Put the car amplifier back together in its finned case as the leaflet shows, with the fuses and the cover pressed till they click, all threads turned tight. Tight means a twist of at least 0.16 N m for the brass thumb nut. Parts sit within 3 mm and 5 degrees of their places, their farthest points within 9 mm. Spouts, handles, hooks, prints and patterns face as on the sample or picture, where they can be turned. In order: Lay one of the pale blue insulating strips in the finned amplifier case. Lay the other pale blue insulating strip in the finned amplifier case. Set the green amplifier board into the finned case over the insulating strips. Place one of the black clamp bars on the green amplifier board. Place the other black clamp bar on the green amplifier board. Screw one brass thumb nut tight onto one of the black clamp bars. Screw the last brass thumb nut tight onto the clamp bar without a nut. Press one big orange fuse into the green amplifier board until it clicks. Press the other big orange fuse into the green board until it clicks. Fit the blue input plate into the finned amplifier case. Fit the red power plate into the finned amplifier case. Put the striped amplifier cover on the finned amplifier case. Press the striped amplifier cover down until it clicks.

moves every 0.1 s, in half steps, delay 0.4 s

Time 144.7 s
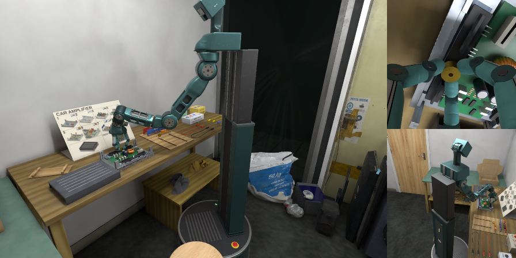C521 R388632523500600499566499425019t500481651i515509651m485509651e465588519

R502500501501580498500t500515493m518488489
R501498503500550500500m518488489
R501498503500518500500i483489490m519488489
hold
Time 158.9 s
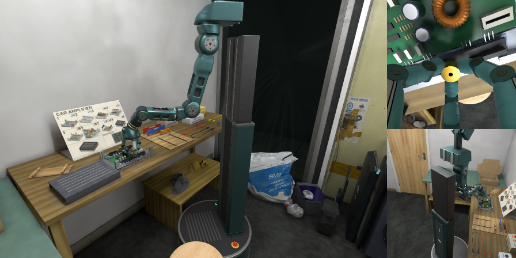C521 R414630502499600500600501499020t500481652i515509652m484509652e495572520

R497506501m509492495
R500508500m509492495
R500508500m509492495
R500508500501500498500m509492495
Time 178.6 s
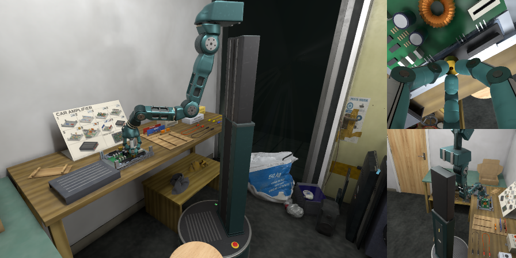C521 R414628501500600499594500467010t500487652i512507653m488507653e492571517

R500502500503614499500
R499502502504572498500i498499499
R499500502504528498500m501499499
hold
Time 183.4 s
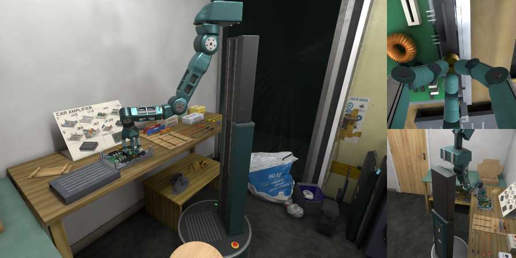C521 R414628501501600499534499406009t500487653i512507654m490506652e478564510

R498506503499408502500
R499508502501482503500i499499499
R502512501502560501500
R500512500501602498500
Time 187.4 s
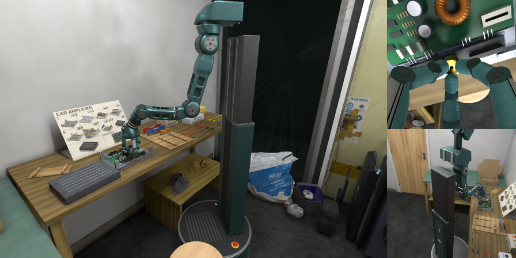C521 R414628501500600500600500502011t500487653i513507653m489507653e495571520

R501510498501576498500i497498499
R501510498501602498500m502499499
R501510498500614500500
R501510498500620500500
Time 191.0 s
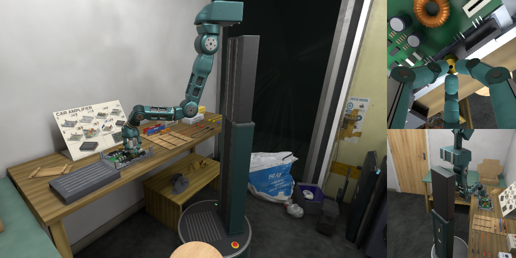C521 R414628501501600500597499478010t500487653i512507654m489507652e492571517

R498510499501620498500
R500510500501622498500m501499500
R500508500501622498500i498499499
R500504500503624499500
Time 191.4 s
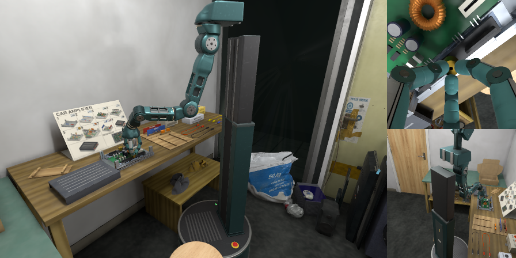C521 R414629501500600500588500452010t500487652i512507653m488507653e492570517

R500500500503586499500
R500496500503494499500
R502494501501416498500i497499499
R502494501500386500500
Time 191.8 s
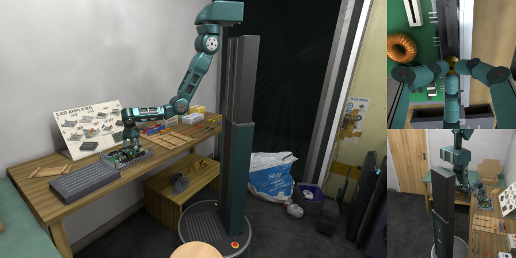C521 R414629501500600499518499402010t500487652i512507653m488507653e479564510

R501496503502382501500
R501500503502380501500i500500501
R499502502500382500500i501501501
R499504502499390502500
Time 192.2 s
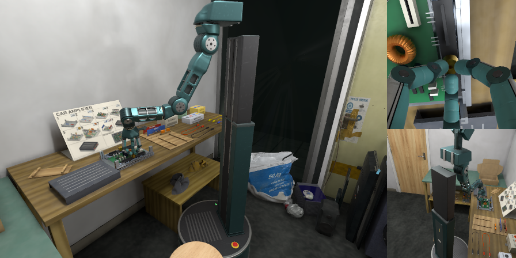C521 R414628501501600499544499410008t500487653i510506652m489506652e482566511

R499506502499410502500
R502508501501484503500
R502512501500560500500
R500514500501602498500
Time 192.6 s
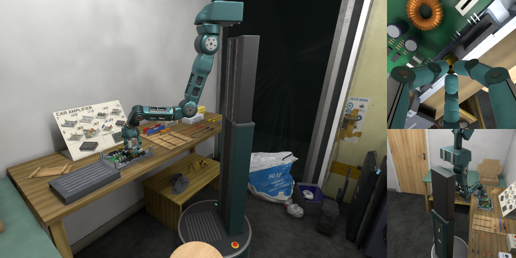C521 R414628501501600500594499467008t500487653i510506653m489506652e491570516

R500514500501616498500i502501501
R500512500501622498500m499500501
R500512500501622498500
R502510501504622498500
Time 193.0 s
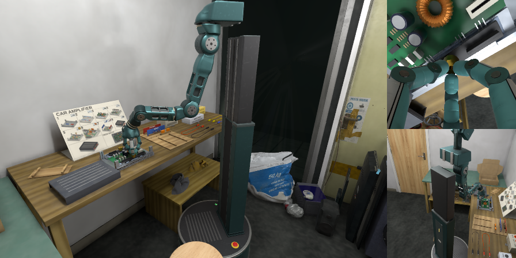C521 R414628501500600499593500463008t500487653i510506652m489506652e493571518

R502504501504618498500t500499500i503502501m497502501
R502500501504550498500t500493500i509505502m491505501
R502496501504456498500t500489500i514508502m487508501
R503494502501400498500t500491500i515509501m491505500
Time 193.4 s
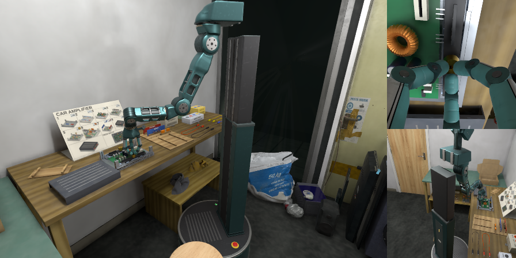C521 R414628501499600498530499405008t500487653i510506652m490506652e482566511

R505496503500384500500t500496500i508505500m497502500
R503498502500380500500i500500499
R501500503502380501500i497498500
R499502502501386503500
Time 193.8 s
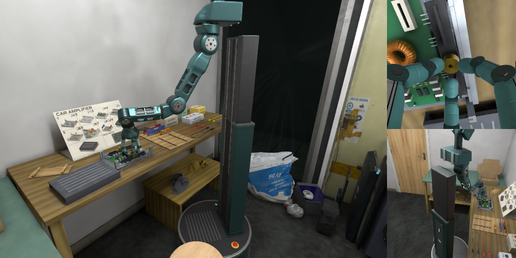C521 R414628501501600500521499402027t500478653i519511653m481511653e476563509

R499504502499392502500i498499500
R499506502499416502500
R499514502501458503500
R501516503
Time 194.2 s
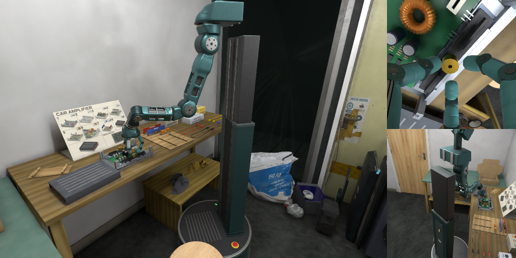C521 R414628501501600500594499465032t500476653i521512653m479512653e492571517

R502510501
R500504500
hold
hold
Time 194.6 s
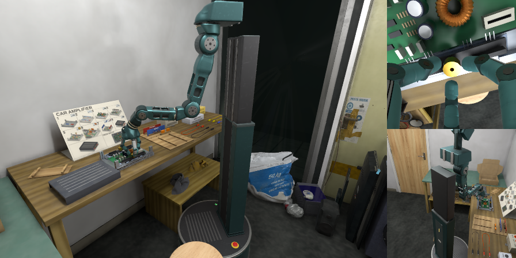C521 R414630501500600500600500503031t500476653i521512652m479512653e495571520

R500504500
R500508500t500503500i498499500m503498500
R500508500t500509500i493496500m508496500
R500506500t500505499i498499500m503498499
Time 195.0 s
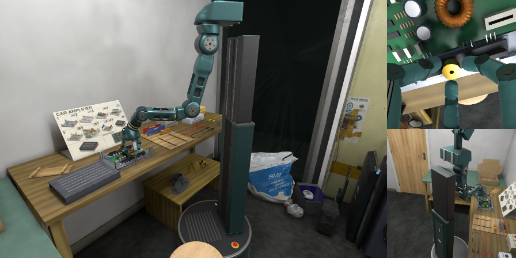C521 R414631501500600500600500502031t500476653i521512652m479512653e495572520

R500504500t500505497i494496497m507496496
Rt500510494i486492492m514492492
Rt500516492i479488488m520488488
R500500500500506500500
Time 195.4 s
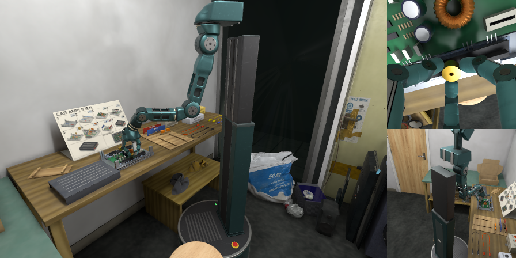C521 R414632501500600500600500502022t500481653i517510653m483510653e495571520

R500500500498536499500i481489489
R501500498498570499500
R501500498500586500500
R501500498503590499500
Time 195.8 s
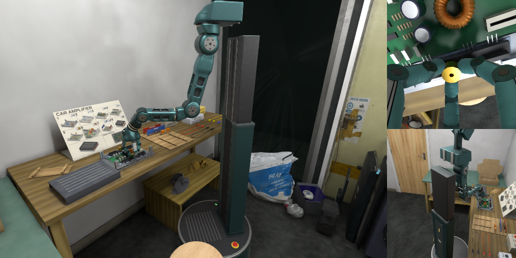C521 R414632501500600500600500502019t500482651i515509651m485509651e495572520

R501500498501590498500
R500500500500590500500
R500500500500590500500
R501500498500588500500
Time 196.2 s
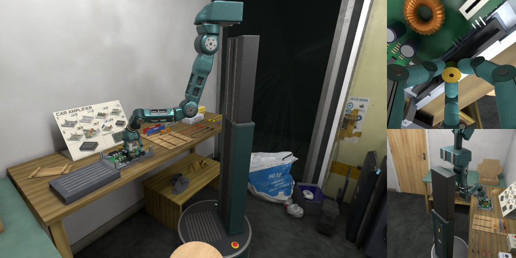C521 R414632501500600500584500445019t500482651i515509651m485509651e490570516

R501500498501588498500
R500500500501584498500
R500500500500552500500
R500500500500518500500
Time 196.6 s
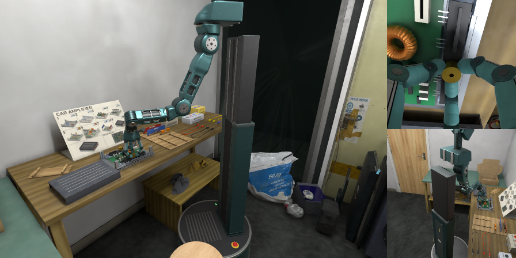C521 R414632502500600500539500408019t500482651i515509651m485509651e483566512

hold
hold
Rt500511495i485491492m514492492
Rt500504499i495497498m505497498
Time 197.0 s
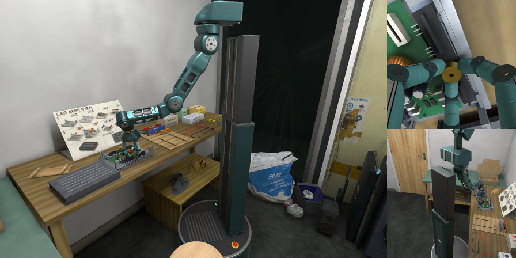C521 R414632502500600500493500400019t500482651i516509651m485509651e473560508

Rt500499500i501500500m499500500
Rt500499500
Rt500498500i501501500m499501500
R500500500i501501500m499501500
hold
Rt500499499
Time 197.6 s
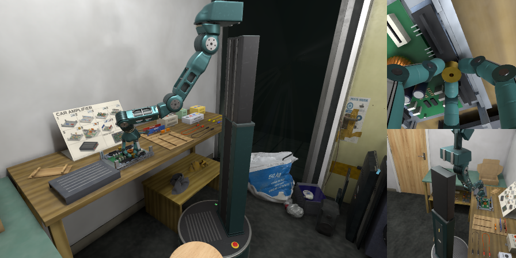C521 R414632502500600500492500400022t500481652i517510652m484509652e472560508

hold
Rt500498500i502501500m499501500
Rm498501500
hold
Rt500499501
hold
Ri501500501
hold
R498500499
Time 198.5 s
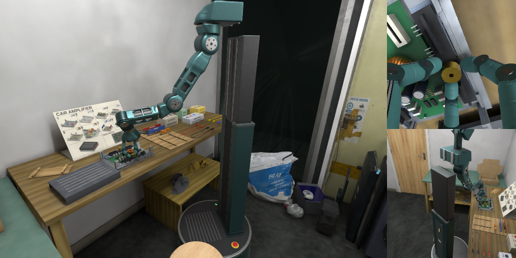C521 R414632502500600500492500400029t500477652i520511652m480511652e472560508

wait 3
R500498500500454500500
R501498498498408499500
R503498499500390500500
R505500496500388500500m498501501
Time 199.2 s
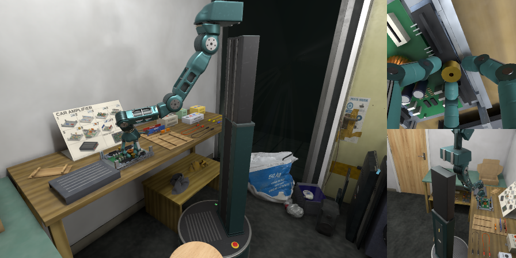C521 R414632501500600500492500400031t500476653i521512653m480512652e472560508

R505502496500388500500i497498499m498501501
R504502498500388500500i495497498
R503500499499392502500i495497498
R497500501499400502500t500500501i497498499m500500501
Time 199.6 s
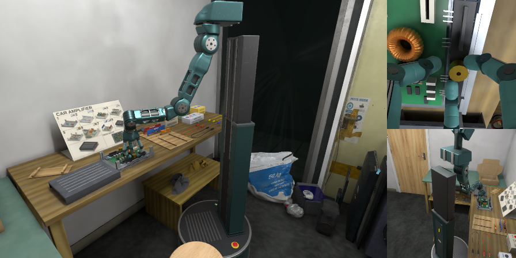C521 R413632502501600500562500421034t500476653i525514654m480512652e485567513

R496502502499430502500t500506500i494496500
R501504503499470502500t500509500i493496500m502499499
Rt500505497i494497497m511494495
Rt500509494i487493491m520488490
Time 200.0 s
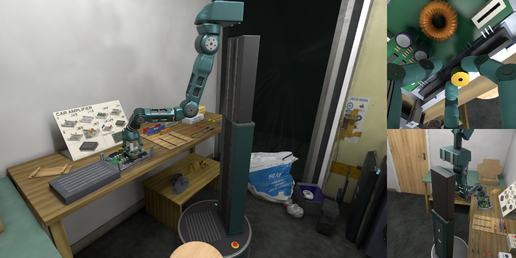C521 R414632501501600501598499481031t500477652i520511652m478513653e493571517

R504504505t500514490i481489485m528484483
Ri481489487m527484484
Rt500508496i482489488m527484484
Rt500503499i485491490m523487486
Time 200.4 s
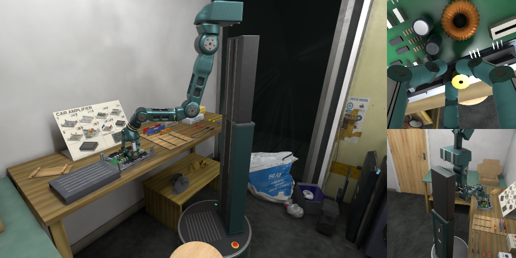C521 R413632501499600500600501503020t500485651i513507651m479512653e495571520

Rt500500502i493496496m507496497
Rt500486508i510505506m490506506
Rt500491507i506503506m495503506
Rt500495505i504502505
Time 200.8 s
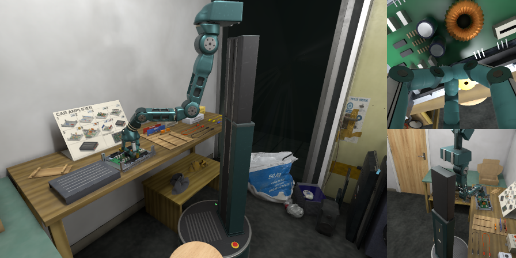C521 R413632501499600500600501503000t500495645i507504647m493504646e495571520

Rt500502501i499500501m499500502
Rt500505498i492496496m505497497
Rt500514493i482490489m516491490
Rt500517490i478487484m522487485
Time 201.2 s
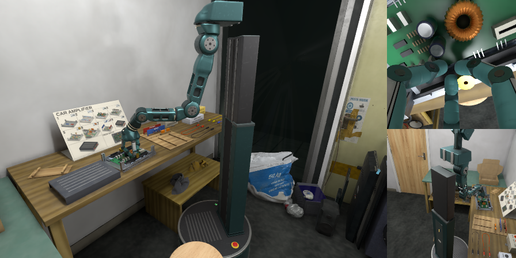C521 R413632501499600500600501503012t500485652i513507652m489506651e495571520

Rt500513493i484490488m518490488
Rt500494503i507504504m494504504
Rt500494503
hold
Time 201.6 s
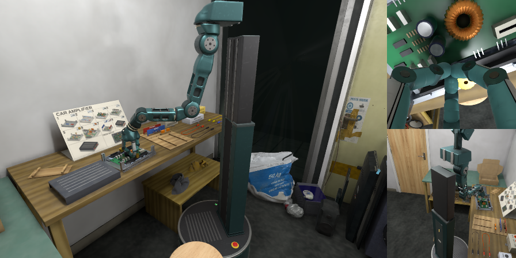C521 R413632501499600500600501503000t500492650i505503649m494504649e495571520

Rm495503502
R504502500499502497500
R504502500499526497500t500501500
R504502500501562498500m496502502
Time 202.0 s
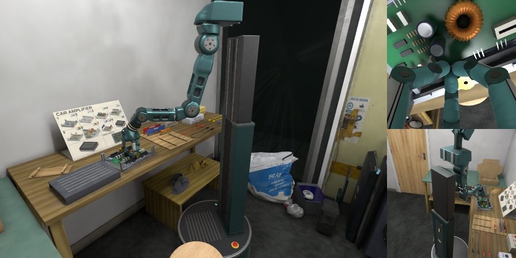C521 R413632501499600500600501503007t500487652i511506652m492505651e495571520

R504502498500582500500i499500500
R502502497500586500500
R502500497500562500500m501499500
R501500494500530500500m502499499
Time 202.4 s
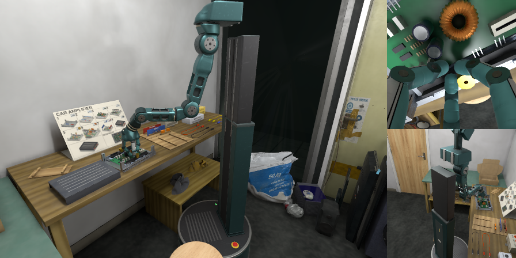C521 R414632502500600500599500489009t500487652i512507653m490506652e494571519

Ri499499499
hold
R500500496
Rt500497501i501501500m498501500
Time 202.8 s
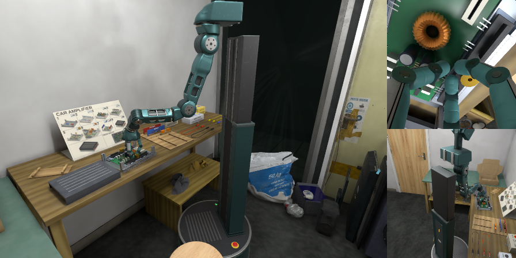C521 R414632502500600500582500442009t500488652i511507653m488507653e490569516

Rt500491500i507504500m493504500
Rt500486500i512507500m491505500
Rt500484501i513507500
Rt500484503i512507501
Rt500485503m498501500
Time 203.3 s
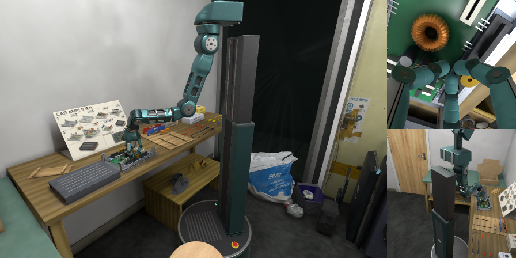C521 R414632502500600500581500441009t500488652i511506652m488507652e489569515

Rt500487503i501501501
Rt500489503i500500501
Rt500490504
Ri500500502
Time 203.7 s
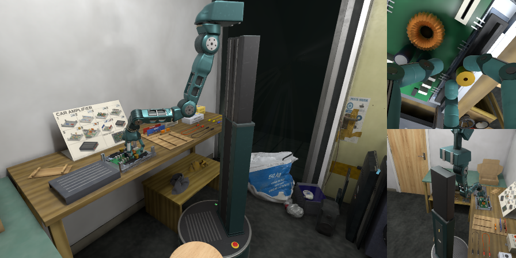C521 R415632501500600500581500441031t500478650i523513652m480511652e489569515

hold
Rt500493503i500500501
Rt500500501m503498500
Rt500508500m508496500
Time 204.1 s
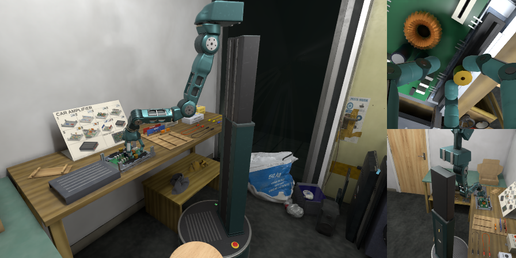C521 R414632501500600500581500441033t500474652i522513652m480512652e489569515

Rt500513500m509495500
Ri499499500m501500500
Rt500503497i490494496m506497496
Rt500506494i481489491m514492490
Rt500513490i474485484m523487484
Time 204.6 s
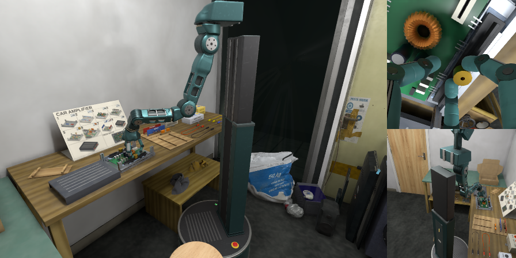C521 R414632501500600500581500441027t500478653i521512653m483510653e489569515

Ri475485483m523487484
Rt500508496i474485484m523487485
hold
Rt500501501i476486485
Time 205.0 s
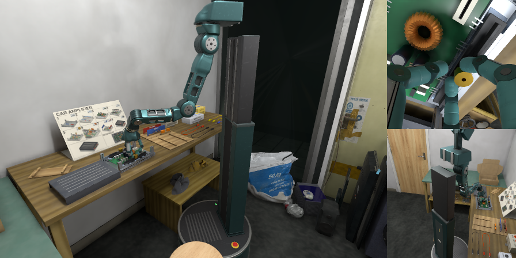C521 R414632501500600500581500441015t500488648i518510652m486508651e489569515

Rt500501500i475486484m522487485
Rt500502500m523487485
Rt500500501i486492492m515491490
Rt500495504i495497498m507496496
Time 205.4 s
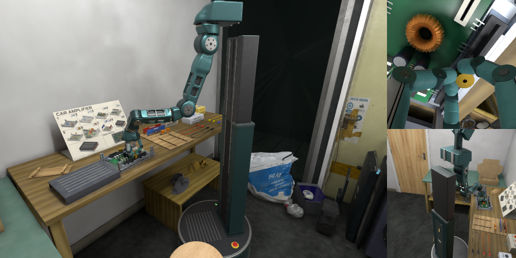C521 R413633502500600500581500441005t500498643i515509651m489506650e489569515

Rt500488508i506503505m495503504
Rm494503503
Rt500493503i502501501m499500500
Rt500505497i493496496m508495496
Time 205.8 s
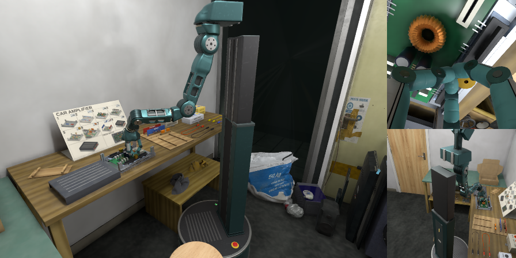C521 R413632502500600500581500441000t500496645i508504648m493504649e489569515

Rt500514493i483490489m518490489
Rt500517490i478487483m523487483
Rt500512493i481489486m518489486
Rt500505497i489494493m511494493
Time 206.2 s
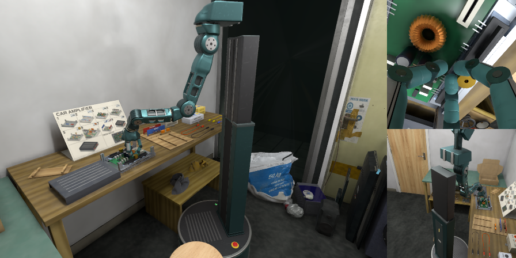C521 R413632502500600500581500441008t500486651i510506651m490506651e489569515

Rt500493504i506503504m493504504
Rt500492503i504502502m496502502
Rt500495502i502501501m498501501
Rt500504498i495497497m506496496
Rt500514493i485492490m516491489
Rt500518490i479488484m521488483
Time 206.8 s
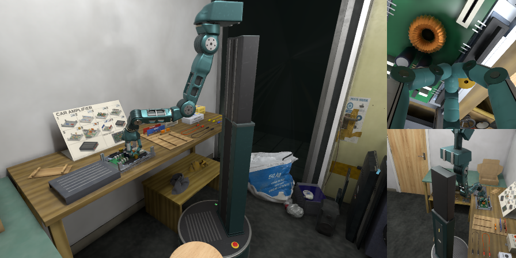C521 R413632502500600500581500441000t500491649i507504650m494504650e489569515

Rt500513492i481489485m519489485
R502500497500508500500t500505497i489494492m511494492
R502500497500536500500t500498500i497499498m503498498
R502500497500562500500t500494503i504502502m497502502
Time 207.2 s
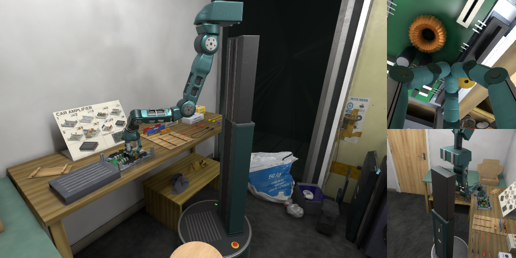C521 R413632502500600500581500441000t500491649i507504649m494503649e489569515

R500500496500572500500t500495502
R500500496500574500500t500498501i503502501m498501501
R500500496500574500500t500508496i492496494m509495493
R500500496500574500500t500516491i483490487m519489485
